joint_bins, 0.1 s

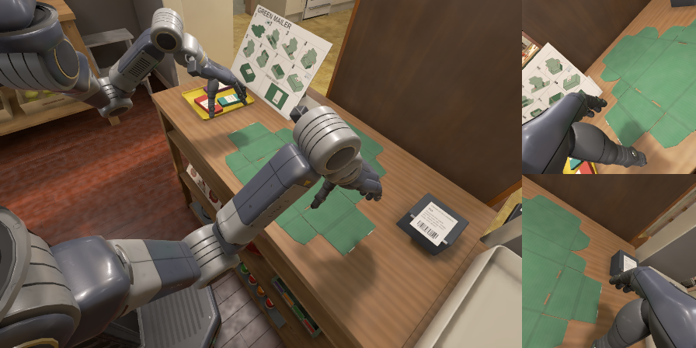R joints -21 44 14 99 -14 -104 -1, 549 -131 1062, 0 0 -100, 100 0 0, 96, tips 15 -12 123, 21 106 124, 4 106 125, -13 107 122, -28 104 102. L joints 70 45 -62 124 40 -98 21, 430 276 1038, 0 0 -100, -100 0 0, 95, tips 42 -4 125, 22 -113 121, 4 -113 124, -13 -110 121, -28 -105 102. Torso joints 635. Base. Camera 249 -321 1485, 31 55 -77, 91 -41 7

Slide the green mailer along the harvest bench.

128 128 128 128 128 128 128 255 128 128 128 128 128 128 128 128 128 128 128 128 128 128 128 128 128 128 128 128 128 128 124 121 107 114 129 126 125 128 118 120 126 123 124 124 122 123 128 128 128 128
